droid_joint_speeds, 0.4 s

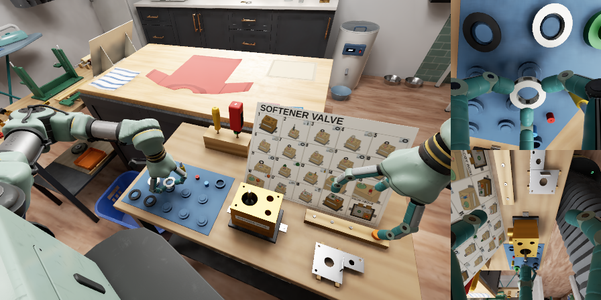R joints 101 41 -95 92 -99 100 32, 515 -175 243, -8 26 -96, -97 20 14, 110, tips 0 -63 147, 55 31 147, -55 31 147. L joints 55 70 -76 125 -140 97 93, 354 345 37, 0 0 -100, 38 93 0, 37, tips 0 29 133, 22 -11 132, -23 -12 132. Torso joints 447. Base. Camera 178 -125 651, 49 49 -72, 64 -76 -8

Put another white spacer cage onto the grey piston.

[0.00, 0.00, 0.00, 0.00, 0.00, 0.00, 0.00, 0.23, 0.000, 0.000, 0.000, 0.000, 0.000, 0.000, 0.000, 0.000, 0.000, 0.38, -0.52, -0.03, 0.07, -0.06, 0.54, 0.38, 0.84, 0.000, 0.000, 0.000, 0.000, 0.000, 0.000, 0.000, 0.000, 0.000, 0.003, 0.000, 0.000, 0.000]
